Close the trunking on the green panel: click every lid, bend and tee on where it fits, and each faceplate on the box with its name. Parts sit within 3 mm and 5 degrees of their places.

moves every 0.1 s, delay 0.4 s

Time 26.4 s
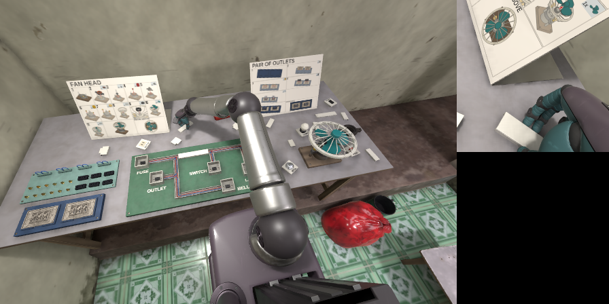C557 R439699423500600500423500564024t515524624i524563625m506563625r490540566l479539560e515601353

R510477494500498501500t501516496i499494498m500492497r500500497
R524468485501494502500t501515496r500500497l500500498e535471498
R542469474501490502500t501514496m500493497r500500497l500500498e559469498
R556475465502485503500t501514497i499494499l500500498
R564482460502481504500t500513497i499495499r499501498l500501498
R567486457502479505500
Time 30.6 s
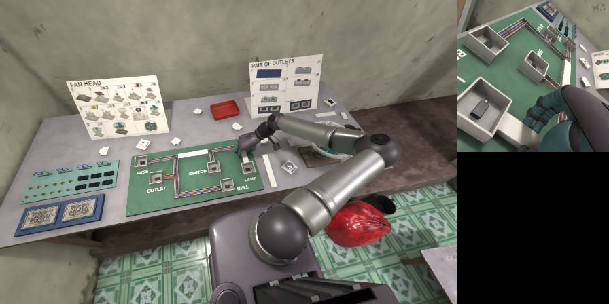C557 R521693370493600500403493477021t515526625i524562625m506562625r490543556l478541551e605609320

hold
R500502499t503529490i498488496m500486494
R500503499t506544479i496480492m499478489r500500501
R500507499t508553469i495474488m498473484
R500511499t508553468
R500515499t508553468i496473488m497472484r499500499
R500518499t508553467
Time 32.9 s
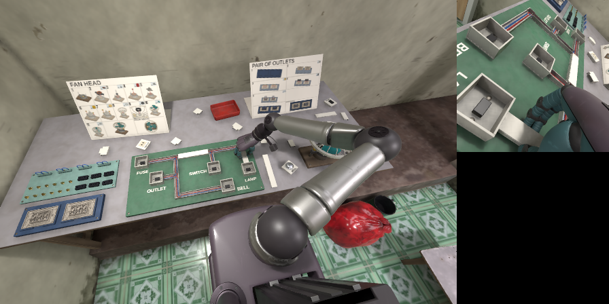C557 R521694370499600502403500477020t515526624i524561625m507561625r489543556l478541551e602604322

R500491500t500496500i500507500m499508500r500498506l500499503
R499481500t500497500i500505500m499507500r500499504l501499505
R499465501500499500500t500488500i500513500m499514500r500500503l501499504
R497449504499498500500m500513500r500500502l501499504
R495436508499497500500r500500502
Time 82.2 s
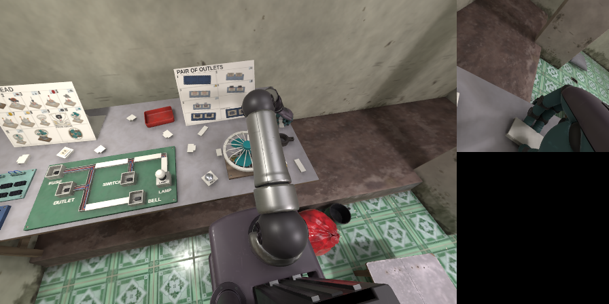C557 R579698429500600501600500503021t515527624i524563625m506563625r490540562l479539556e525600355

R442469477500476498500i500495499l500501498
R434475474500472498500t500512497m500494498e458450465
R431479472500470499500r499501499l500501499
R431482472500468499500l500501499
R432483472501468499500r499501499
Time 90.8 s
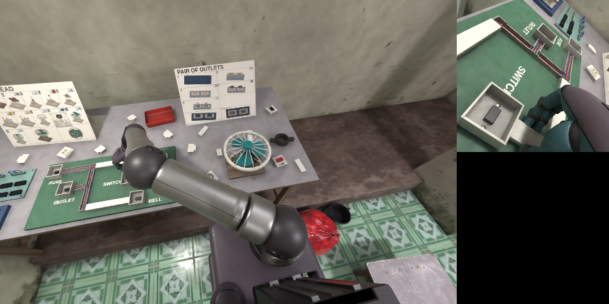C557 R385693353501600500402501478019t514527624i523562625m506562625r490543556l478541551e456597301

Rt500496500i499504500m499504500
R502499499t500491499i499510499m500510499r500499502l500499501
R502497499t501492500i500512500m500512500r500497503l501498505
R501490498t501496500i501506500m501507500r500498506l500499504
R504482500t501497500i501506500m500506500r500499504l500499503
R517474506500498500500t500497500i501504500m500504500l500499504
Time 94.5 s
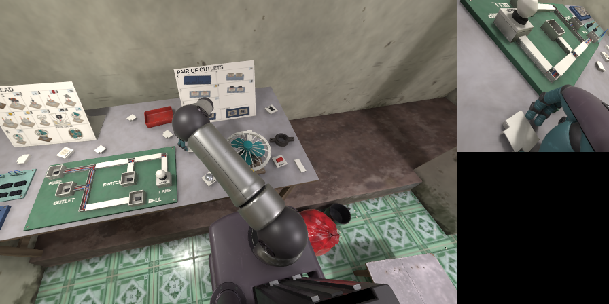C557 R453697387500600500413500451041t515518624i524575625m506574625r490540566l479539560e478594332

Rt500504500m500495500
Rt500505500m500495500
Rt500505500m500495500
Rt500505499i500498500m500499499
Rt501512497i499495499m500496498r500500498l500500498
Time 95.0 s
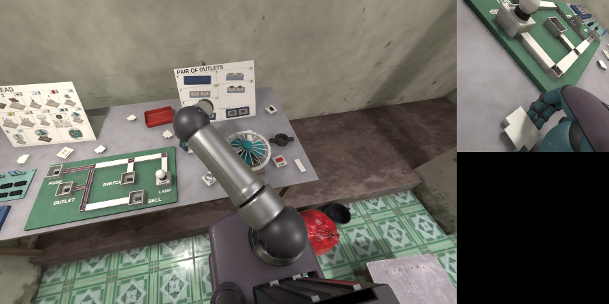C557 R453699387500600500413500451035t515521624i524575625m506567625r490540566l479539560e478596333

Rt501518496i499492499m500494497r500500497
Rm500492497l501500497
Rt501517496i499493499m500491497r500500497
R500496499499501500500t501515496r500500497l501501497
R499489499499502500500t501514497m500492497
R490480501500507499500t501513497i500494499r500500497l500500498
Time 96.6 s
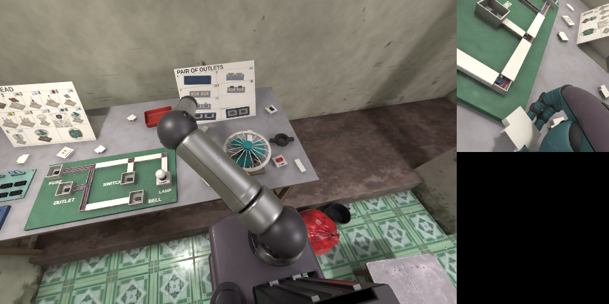C557 R432690390506600498400506494030t515524624i524573625m506565625r491541557l479541552e471591324

R469496495500519499500
R481497496500512499500
hold
R497498499500503500500
hold
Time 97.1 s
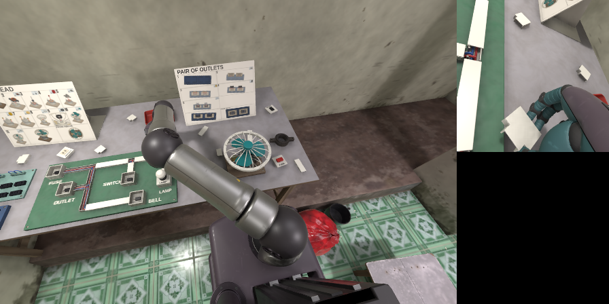C557 R410690390508599492407510535030t515524624i524573625m506565625r490542556l478542551e462597314

hold
hold
B500501500
Rm500493497 B500509499
B499522498
B499531498
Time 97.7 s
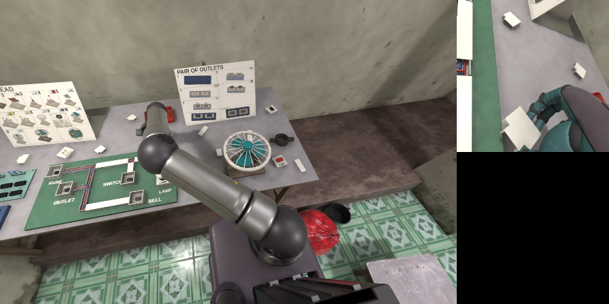C557 R407689390508599491410511543030t515524624i524573625m506566625r490543555l478542551e460599311

B499530499
B500518499
hold
hold
hold
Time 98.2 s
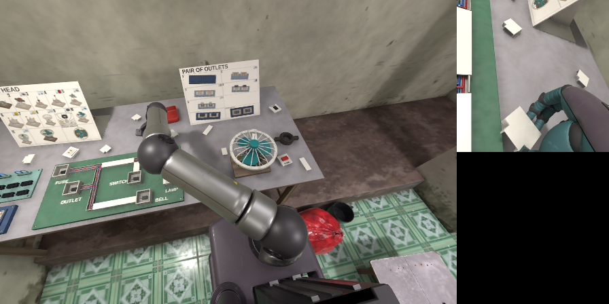C557 R406689390508599491410511543030t515524624i524573625m506565625r490543555l478542551e462599311

hold
hold
hold
hold
R501497499
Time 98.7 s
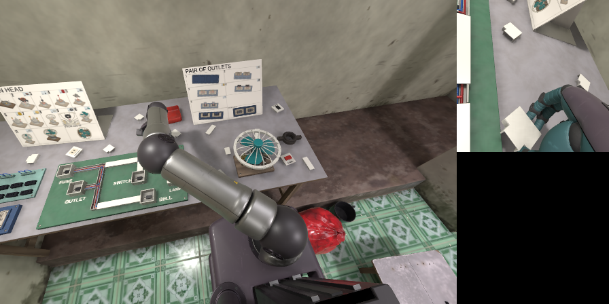C557 R407689390508599491410511543030t515524624i524573625m506565625r490543555l478542551e460599311

R501490499
R500482497500501500500
R496477486499508500500
R491476474499516499500
R486485462498525498500
R483495455497530498500
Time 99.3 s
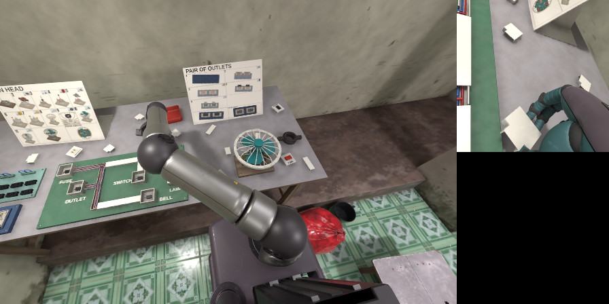C557 R407688390508599491410511543030t515524624i524573625m506565625r490543555l478542551e460599311

R484505454497532498500
R485511458497530499500
R489516469498522499500
R494518481
R498514491
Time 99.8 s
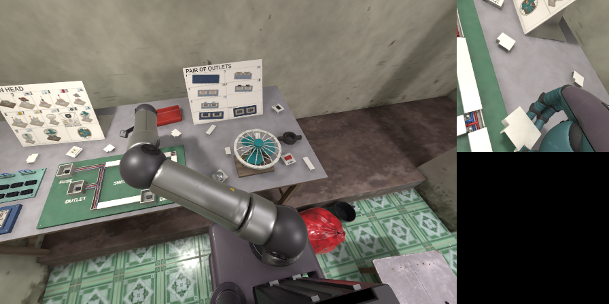C557 R402682379507599487423514562030t515524624i524573625m506565625r490543555l478542551e455593297

R500507496500502500500
hold
hold
hold
hold
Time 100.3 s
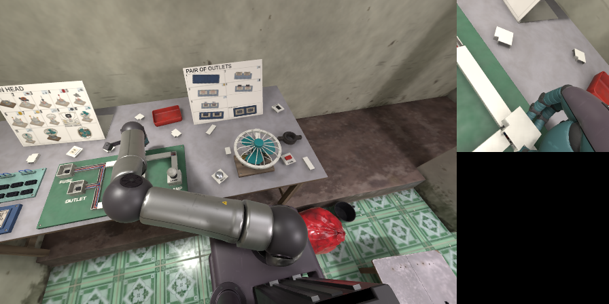C557 R398688368504598483443517581030t515524624i524573625m506565625r490543555l478542551e451599283

R502503500500501500500t501515496i499493498m500491497
R502507500500502500500t501516496
R502508500t501518496i499492499m500490497
R501507499500502500500
R502504496
R502502493501501502500
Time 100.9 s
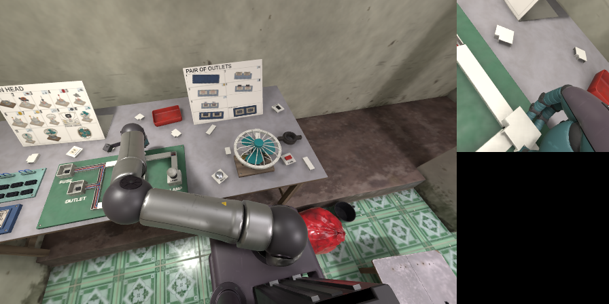C557 R398689367504598483444517581030t515524624i524573625m506565625r490543555l478542551e450600282

R504501492505500509500
R504501493508501515500
R502501493507501513500
R499501494505501506500
R496501494507500497500t501516496i500491498m499488496
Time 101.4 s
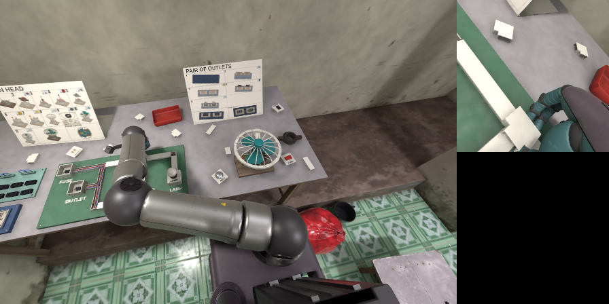C557 R398692367504598483446516582029t515525624i524572626m506566626r490543555l478542551e450601281

R494501494510499491500
R496503495509499491500
R499505498
R501505499502500497500
R501504500
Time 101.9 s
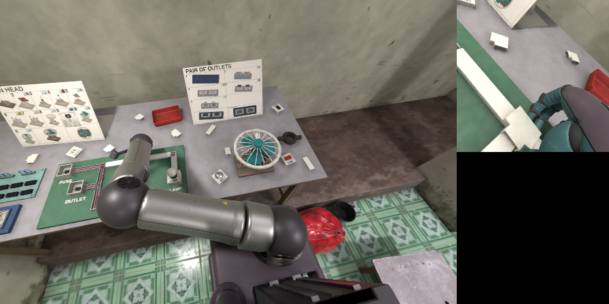C557 R398692366492599492446502584029t515525624i524573626m506566626r490543555l478542551e451596279

hold
hold
hold
Rt501509498i500496499m500495498
Rt500501500i500501500m500500501
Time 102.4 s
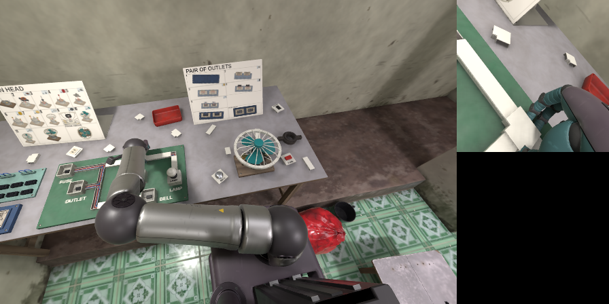C557 R397693366500600500446500584029t514525624i524572625m506565626r490543555l478542551e449602273

R502500499t500498500i500502500m500502500
Rt500496500i500504500m500504500
Rt500494500i500506500m500510499r500499502l500499501
Rm500510499r500496503l501497503
R501498500t501498500i500501500m500506499r500499505l500499504
Ri500496500m501501500r500499504l500499503
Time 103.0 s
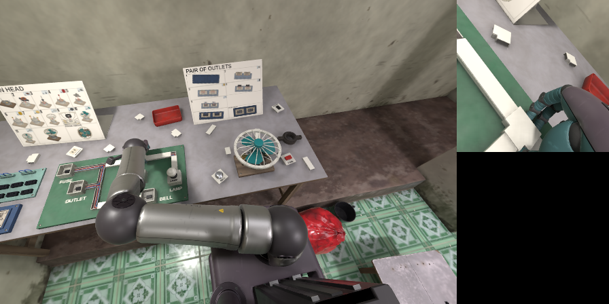C557 R397694366500600500446500584033t514522625i524574625m506567626r490543555l478542551e449602273

Rt501501500r500500507l500500506
R501498499t500501500r500499505
R502494499m500499500r500500504
R502487499
R500485498t500505500i500495500m500494500r500500501
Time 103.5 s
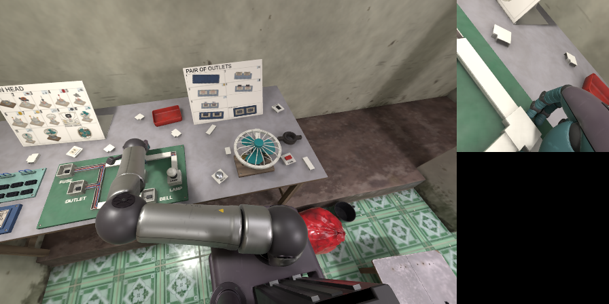C557 R398694366500600500446500584043t515518625i524576625m506576625r490541561l478540555e449602273

R497487496
R494492495t500505500i500495500m500494500
R492496494t500505500i500495500m500495500
R493498494t500505500
Rt500506499m500497499
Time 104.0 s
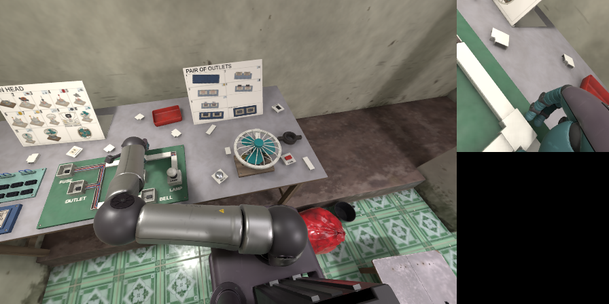C557 R398691366500600500446500584036t515521625i524572625m506572626r490540566l478540559e449601273

Rt500501500
Rt500501500
Rt500499500
Rm500501501
Rt500505500i500495500m500496501
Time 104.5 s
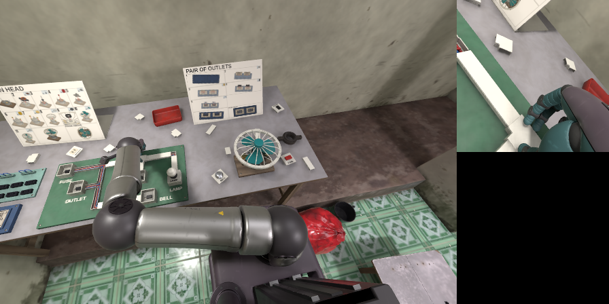C557 R395689364500600500446500584022t515528624i524566625m506566625r490540566l478540559e449602271

hold
Ri500495500m500494500
Rt500505500i500494500m500494500
Rt500504500i500495500m500494500
Rt500504500i500494500m500494500
Rt500505500i500494500m500494500
Rt500505500i500494500m500495500
R501500499t500505500
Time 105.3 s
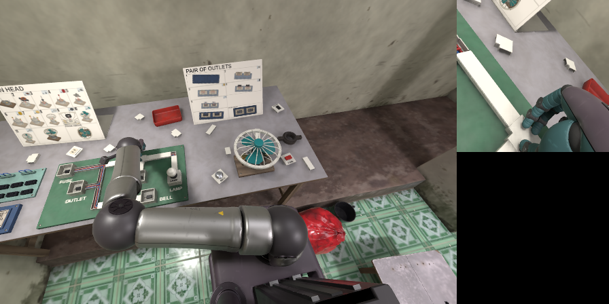C557 R395689364500600500446500584011t515533624i524560626m506560626r490540566l478540559e449602271

R501502499t500501499i499498499m500498499
R501504499t501515495i497492497m499492496r500500499l501500499
R501507500t504533483i495483492m498484490r500500497l501500498
R501510500t505539478i494480490m498481488l501500497
R502514499t509547463i493474484m497476482r500500497
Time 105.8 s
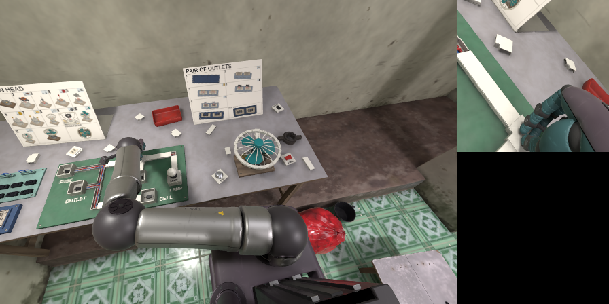C557 R395689364500600500446500584000t515540625i524552626m506551626r490540566l478540559e449602271

R502518499t509546464r500500497l500500498
R502519497t507539472i493480488m498481486r500500497l500500498
R503520497t507537474i494481489m498482487r500500497l500500498
Rt506532480i495485492m499485490r500500497l500501498
Rt506531481r500501498l500501498
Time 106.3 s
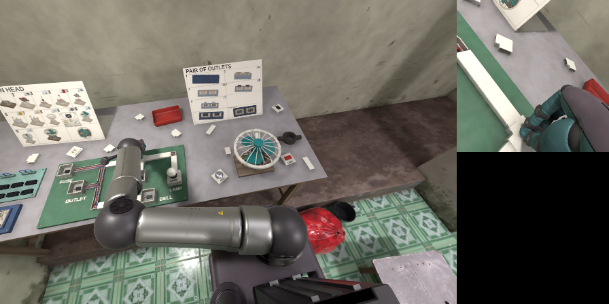C557 R394691365499600501446499584000t515547623i523548624m506547624r490540563l479540557e448603272

hold
Rt506533480r500502499
Rt507534478i495485491m499484489
Rt507535477i495484491
R504516496t506531480i495486492m499485490r499501499
R504510496t505528484i496488494m499487492l500501499
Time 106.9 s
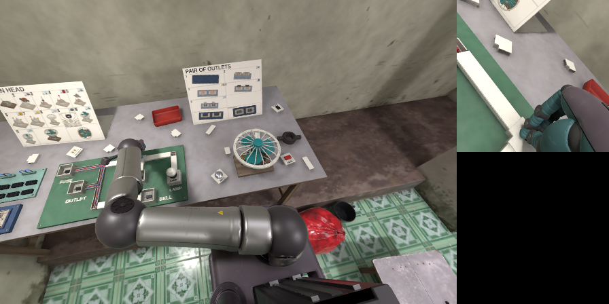C557 R393691366499600501446498584000t514547622i523546623m505547623r490542558l478541553e448604273

R504503496t505524487i497490495m499490493
R503498496t502508495i499500499m500500498r500500502l500500502
R502490496t500489501i500512501m500512501r500498506l501498505
R502481497t499482502i500516501m500516501r500499505l500499504
R510469502500498500500i500511501m500513502e506474500
R526459506500496500500t500480502i500516501m500516501r500500502l500500502
R543455510500493500500r500500502
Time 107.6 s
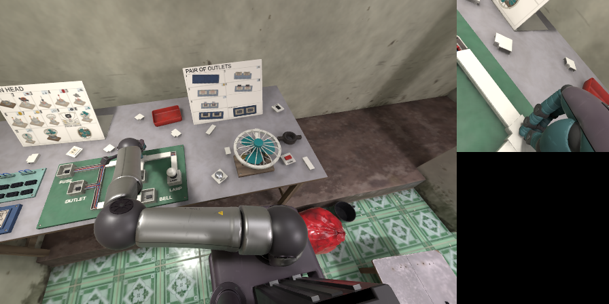C557 R394690365500600500446500584000t515547622i524550625m506550624r490542558l478541553e449603271

R557456514500491500500m500508500r500500502
R566461516500489500500t500497500r500500502l501500501
R571464517500487500500
R574467518500486500500r500499501
R576471519500486500500r500499501l500499501
